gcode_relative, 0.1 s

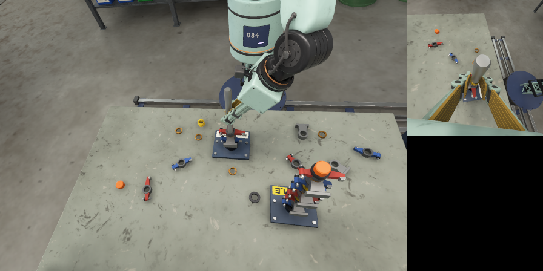R 700 -81 225, -14 -49 -86, -96 26 1, 29. Camera 1156 -19 837, -51 -19 -84, -14 98 -14

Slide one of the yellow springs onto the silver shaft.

G91 G1 X0.6 Y0.8 Z-15.9 A0.0 B0.0 C0.0 S0.4
